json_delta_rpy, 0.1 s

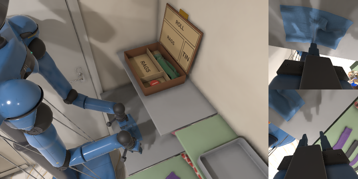R 424 -233 112, 26 1 -97, 79 -58 21, 45. L 402 -18 56, 0 0 -100, 4 -100 0, 0. Base. Camera 303 -669 1196, 20 63 -75, 93 -36 -5

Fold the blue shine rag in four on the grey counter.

{"left": {"position": {"x": 2.4, "y": 6.0, "z": 1.0}, "grip": 0.12}}
